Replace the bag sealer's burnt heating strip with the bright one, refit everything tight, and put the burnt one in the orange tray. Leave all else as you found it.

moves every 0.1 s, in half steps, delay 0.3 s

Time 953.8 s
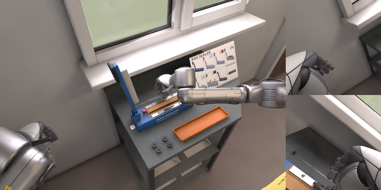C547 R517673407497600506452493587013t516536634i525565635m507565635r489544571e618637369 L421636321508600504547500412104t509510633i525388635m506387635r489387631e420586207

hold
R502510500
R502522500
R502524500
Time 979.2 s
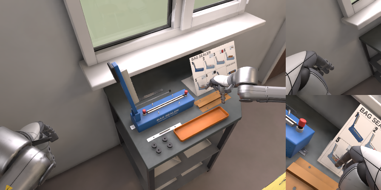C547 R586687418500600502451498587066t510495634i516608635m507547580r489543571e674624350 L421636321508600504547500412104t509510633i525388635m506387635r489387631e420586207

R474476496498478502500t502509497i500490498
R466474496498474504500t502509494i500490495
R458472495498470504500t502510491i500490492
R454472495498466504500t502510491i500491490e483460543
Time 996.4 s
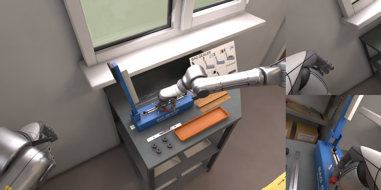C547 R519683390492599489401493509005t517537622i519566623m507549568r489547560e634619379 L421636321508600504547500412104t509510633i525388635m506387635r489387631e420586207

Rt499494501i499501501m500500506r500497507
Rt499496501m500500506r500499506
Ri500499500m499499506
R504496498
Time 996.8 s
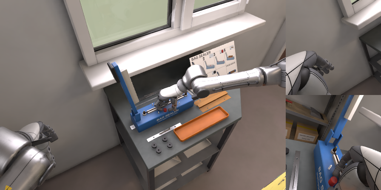C547 R519683390492599489401493509015t516529621i518572624m507548575r489543568e634619379 L421636321508600504547500412104t509510633i525388635m506387635r489387631e420586207

R504488498m500500502r500500501
R502476500t500500501m500500501
R500466500t501503500
R502470500
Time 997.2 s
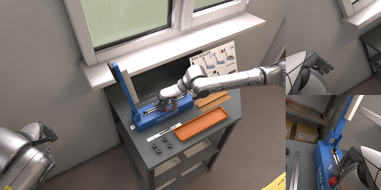C547 R520682390492599489401493509016t516527622i518571624m506547580r489544571e634619379 L421636321508600504547500412104t509510633i525388635m506387635r489387631e420586207

R502484498
Rt500501500
hold
hold
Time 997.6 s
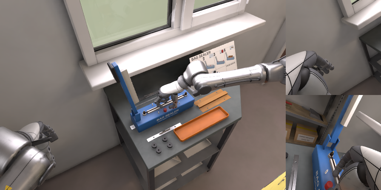C547 R519677390492599490401493509013t516529622i518571624m507547580r489543571e635616380 L421636321508600504547500412104t509510633i525388635m506387635r489387631e420586207

Lm500501500
Li497500500m499516499r500509501
Li494500500m498543486r499540495
R502498500 Li493500500m500558462r500566467
Li495500500m501544450r500554446
Li497500500m502520462r502525453
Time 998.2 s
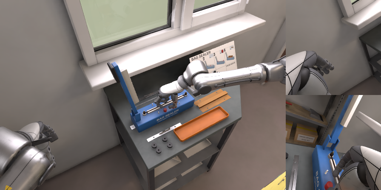C547 R519677390492599489401493509013t516530622i518571624m507547580r489543571e635616380 L421636321508600504547500412101t509510633i523388635m506399635r489394632e420586207

Lr501503474
Lr501500491
Lr500500495
L506496500t501495501i500503501r500500498
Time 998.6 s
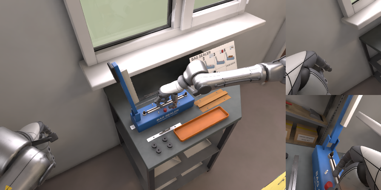C547 R519677390492599489401493509013t516530622i518571624m507547580r489543571e635616380 L421636321508600504547500412074t509510633i517388634m506453583r489457578e420586207

R502494500502502500500t500503499i500497499m500500499r500500499 L512490503500502502500t501491501i500507501
R504490502502504500500t500501500i500498500m500501500r500500501 L521492509500504504500t502489500i500509500
R508490503502504500500t500501500i500499500m500500501r500500501 L533500514498504506500t502490500i500510500
R512492505500506500500t500504499i500496499m500500499r500500499 L545508519498506506500t502491499i500509499
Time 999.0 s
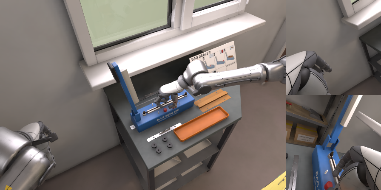C547 R519677390492599490401493509013t516530622i518571624m507547580r489543571e635616380 L421636321508600504547500412069t509507634i516391635m506453581r489457572e419586207

R515492507500508500500t500501500i500499500m500500501r500500499 L554514524499506508500t502491495i500510495
R515492511502508500500t500503499i500497499m500500499 L560522528499508510500t503490492i500510492
R517492513502508500500t500499501i500501501m500500501r500500501 L564522532499508510500t503490490i500510490
R519494515502510500500 L566524531499508510500t502490493i500509493
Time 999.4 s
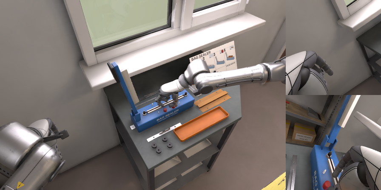C547 R521676391492599491401493513008t517533622i518568623m507547579r489543571e637616379 L428637325504600503544501410048t511493633i516405635m506453581r489457572e419592213

R523496516502510500500 L568524531499510510500t502490496i501509496
R525496516502512500500 L568524529499510510500t501493499i501510499
R527494518502514500500 L566524529499508510500i501510500
R527496520502514498500 L566524529499508510500t500497500i500505500
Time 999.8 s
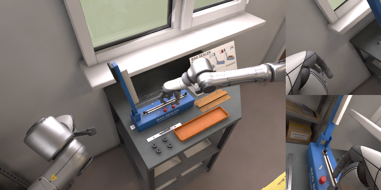C547 R525674395491599493402493520009t517533622i518569624m507547580r489543571e640617378 L443642332496600502537504407026t515478623i517420624m506453581r489457572e420604226

R528498522504514498500 L566524529499510510500t501497500i501505500
R528496522504514500500 L566524529501510510500t500497500
R529496520504514500500 L566526529501508510500t501495500i500503500
R527496520502516498500 L566524529499508510500t501495500
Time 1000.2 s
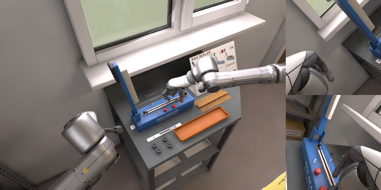C547 R530674399492600495405493530009t517533622i518569624m507547580r489543571e645617376 L456648339488599501531505405016t516473622i518429624m507453581r489457572e424615239

R527496520502516498500 L566524529499510510500t500498499i500503499m500500499e529528566
R525496520504514500500 L564526530499510510500t500495498i501506497m500500497r500500498
R523496518504512500500 L564524530499510510500t500499500i500499500m500499500r500500499
R523496516502512498500 L566524529499508508500t500499501i500498501r500500501
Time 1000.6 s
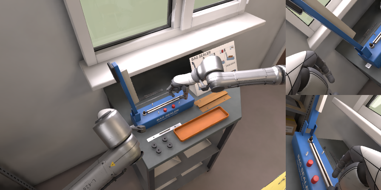C547 R535673404492600497408494539009t517533622i518569624m507547580r489543571e649618374 L468653345482598502525506403010t516469622i518431624m507453581r489457572e430623252

R521496515502510498500 L564524530499508508500r500500501
R519496515502510500500 L564526530499508510500m500500501
R517498513502510500500 L564524530501510510500e540514557
R517498511502508500500 L564524528501510510500e540512553
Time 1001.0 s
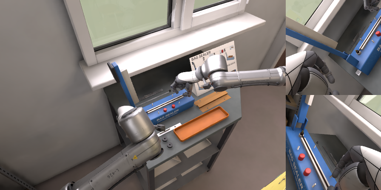C547 R541673408493600500412493548009t517533622i518569624m507547580r489543571e652618372 L483659352474597502518507402009t517467622i518431624m507453580r489457571e438629265

R513498509502508500500 L560522526499508508500e542512551
R511498507502506500500 L556522524499508508500e541512545
R510500505502506498500 L550520521501508508500e537510538
R510500505502506498500 L539522515500506506500e530508526
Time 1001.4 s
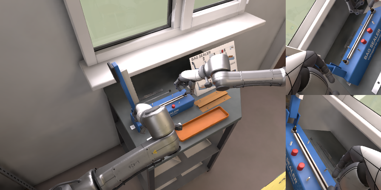C547 R544673412493600502416493553009t517533622i518569624m507547580r489543571e654618371 L496664359467594503511507401009t517467622i518431624m507453580r489457571e447632277

R508500503 L527524510500504504500
R506498504502504500500 L509522519500504502500
R504500504502504500500 L487516539
R502502502 L470510556
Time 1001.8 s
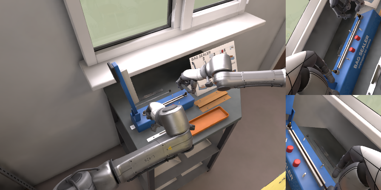C547 R547673413493600503418493556009t517533622i518569624m507547580r489543571e655618370 L504669363462593504506507400009t517467622i518431624m507453580r489457571e454634283

R502504502500502500500 L463508567e496478524
R504502500500504500500 L464508563e498476524
R504502498 L470506552e499482520
L477502538
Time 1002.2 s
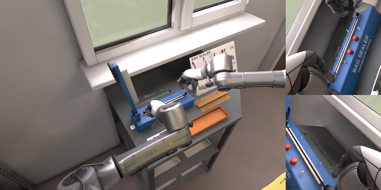C547 R547674414493600504419493558009t517533622i518569624m507547580r489543571e655619369 L500672374462592504505506400009t517467622i518431624m507453580r489457571e455632287

R500502498 L482502527
L487500519
L493500513
R500498498502502500500 L494500506
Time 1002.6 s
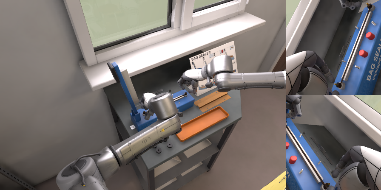C547 R548674414493600504420493559009t517533622i518569624m507547580r489543571e655620369 L495674383462593504505506400009t517467622i518431624m507453580r489457571e455629290

hold
hold
hold
hold
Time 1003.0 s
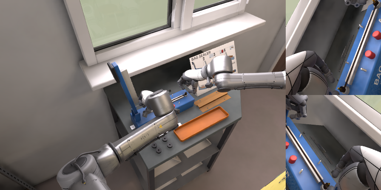C547 R548675415494600504420492560009t517533622i518569624m507547580r489543571e655621369 L493674386462593504505507400009t517467622i518431624m507453580r489457571e455628291

hold
R498496496 L498498496
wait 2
L498498498
hold
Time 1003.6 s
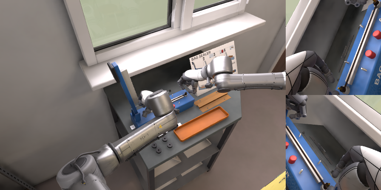C547 R548675415494600504420492560009t517533622i518569624m507547580r489543571e655621369 L493674385462593504505507400009t517467622i518431624m507453580r489457571e455628291

R500500498 L500500498
R498510496500500498500 L500510498
R498522496 L500522498500500502500
R498524498 L498526498
R500522498500498500500 L500522498
R500514498 L500514498
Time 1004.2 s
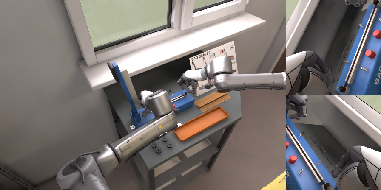C547 R548677414494600504420493560009t517533622i518569624m507547580r489543571e654622368 L493677385462592504505507400009t517467622i518431624m507453580r489457571e455629291

R500508496 L500508496
hold
hold
R500498498 L500498498
